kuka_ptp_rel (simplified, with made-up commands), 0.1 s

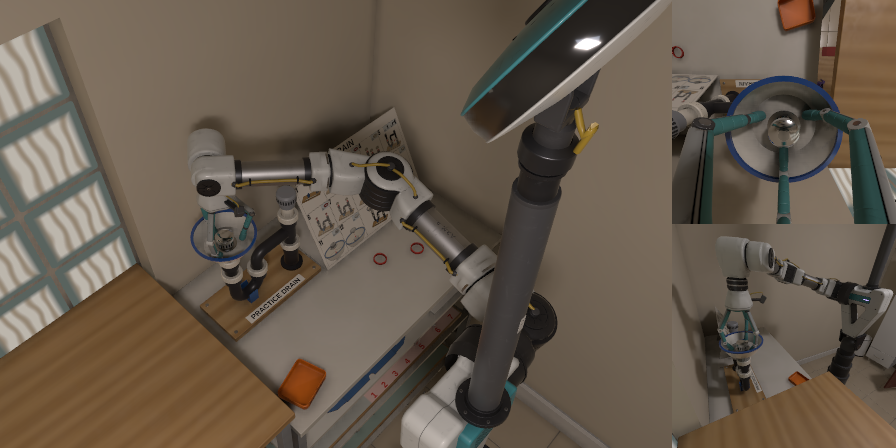R joints 107 10 -92 63 102 -96 -7, 707 -16 302, 0 0 -100, 50 87 0, 64, tips 0 -38 199, 33 19 200, -33 19 200. Torso joints 313. Base. Camera -141 495 1522, 44 -46 -77, -72 -69 0

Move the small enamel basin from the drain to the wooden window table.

GRIP(55.8)
SET_thumb({thumb_x 0.0, thumb_y 4.0, thumb_z 0.0})
SET_index({index_x -4.1, index_y -2.1, index_z 0.0})
SET_middle({middle_x 4.1, middle_y -2.1, middle_z -0.1})
